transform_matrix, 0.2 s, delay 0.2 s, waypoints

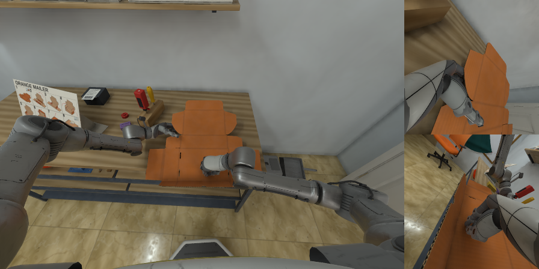R 466 -52 818, 16 5 -99, 26 96 9, 0, tips 18 44 132, 26 56 136, 6 54 135, -11 55 132. L 696 92 871, -16 -98 -14, -88 8 47, 104, tips 9 10 133, 25 -112 135, 7 -113 135, -11 -113 131. Base. Head -3 50. Camera 133 -4 1504, 64 -3 -77, -5 -100 0
right matrix: -0.952 0.262 0.156 0.466 0.273 0.961 0.053 -0.052 -0.136 0.093 -0.986 0.818; gripper: 0.000; thumb: 0.018 0.044 0.132; index: 0.026 0.056 0.136; middle: 0.006 0.054 0.135; ring: -0.011 0.055 0.132
left matrix: 0.444 -0.882 -0.158 0.696 -0.198 0.076 -0.977 0.092 0.874 0.465 -0.141 0.871; gripper: 0.104; thumb: 0.009 0.010 0.133; index: 0.025 -0.112 0.135; middle: 0.007 -0.113 0.135; ring: -0.011 -0.113 0.131
base: 0.000 0.000 0.000
head: -0.051 0.871

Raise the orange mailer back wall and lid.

right matrix: -0.925 0.375 0.069 0.506 0.378 0.925 0.047 -0.058 -0.046 0.070 -0.996 0.844; gripper: 0.034; thumb: 0.014 0.025 0.134; index: 0.026 0.079 0.137; middle: 0.006 0.073 0.136; ring: -0.011 0.074 0.131
left matrix: 0.443 -0.882 -0.159 0.696 -0.198 0.076 -0.977 0.092 0.874 0.465 -0.141 0.872
head: -0.053 0.871
